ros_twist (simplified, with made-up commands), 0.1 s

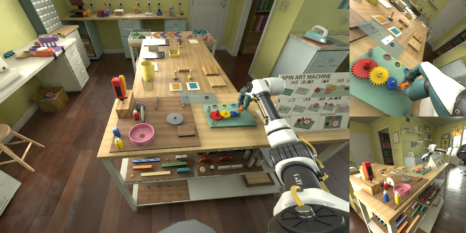R 520 -625 90, 2 1 -100, 95 -30 2, 6, tips 15 34 124, 24 55 126, 6 55 125, -10 43 56, -22 42 51. Base. Head -23 42. Camera 75 -39 617, 67 -28 -69, -39 -92 0

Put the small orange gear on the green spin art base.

twist: {linear: {x: 0.003, y: 0.002, z: -0.022}, angular: {x: 0.00, y: 0.00, z: 0.00}}
gripper: {position: 0.000}
thumb: {thumb_x: 0.000, thumb_y: 0.000, thumb_z: 0.000}
index: {index_x: 0.000, index_y: 0.000, index_z: 0.000}
middle: {middle_x: 0.000, middle_y: 0.000, middle_z: 0.000}
ring: {ring_x: 0.000, ring_y: 0.000, ring_z: 0.000}
little: {little_x: 0.000, little_y: 0.000, little_z: 0.000}
cmd_vel: {linear: {x: 0.000, y: 0.000}, angular: {z: 0.00}}
head: {pan: 0.00, tilt: 0.00}
